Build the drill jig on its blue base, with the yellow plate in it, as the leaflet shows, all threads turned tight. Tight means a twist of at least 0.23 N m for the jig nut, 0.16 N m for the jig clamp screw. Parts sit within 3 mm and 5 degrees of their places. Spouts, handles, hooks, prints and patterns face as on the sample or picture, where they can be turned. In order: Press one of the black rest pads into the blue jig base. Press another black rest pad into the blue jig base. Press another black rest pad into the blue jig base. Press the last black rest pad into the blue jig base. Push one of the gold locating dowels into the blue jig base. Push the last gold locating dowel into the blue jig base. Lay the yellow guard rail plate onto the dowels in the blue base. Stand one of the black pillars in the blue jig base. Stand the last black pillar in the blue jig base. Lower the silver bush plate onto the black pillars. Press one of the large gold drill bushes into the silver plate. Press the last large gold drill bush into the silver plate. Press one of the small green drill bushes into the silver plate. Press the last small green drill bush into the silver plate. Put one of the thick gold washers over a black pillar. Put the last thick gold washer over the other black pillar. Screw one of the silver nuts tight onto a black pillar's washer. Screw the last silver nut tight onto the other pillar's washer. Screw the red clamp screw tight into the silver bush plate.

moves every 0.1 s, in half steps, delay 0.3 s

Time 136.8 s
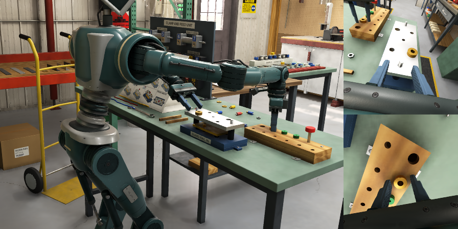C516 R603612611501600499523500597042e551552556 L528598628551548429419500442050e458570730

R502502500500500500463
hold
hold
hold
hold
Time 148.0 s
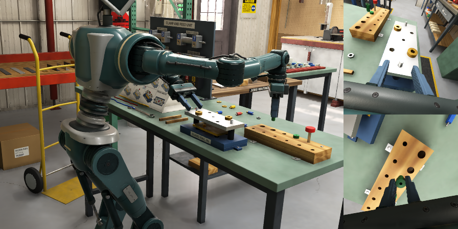C516 R597596604502600499516500599021e548547549 L528598628551548429419500442050e458569730

R394482538502484502500
R394480538502486502500
R394480536500486502500
R394482538500484502500
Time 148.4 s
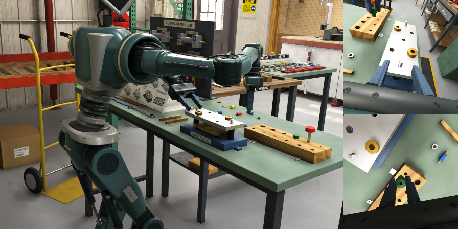C516 R575591612502600499505501600021e546545543 L528598628551548429419500442050e458569730

R396486538500484502500e515492524
R411508532502488502500e515496526
R430530525502490502500e511502522
R462538513
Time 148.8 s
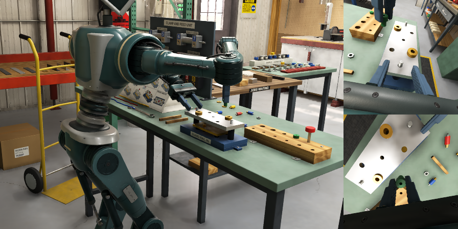C516 R553587619502600499494501600021e546545545 L528598628551548429419500442050e458569730

R487530506500498502500
R500520502
hold
hold
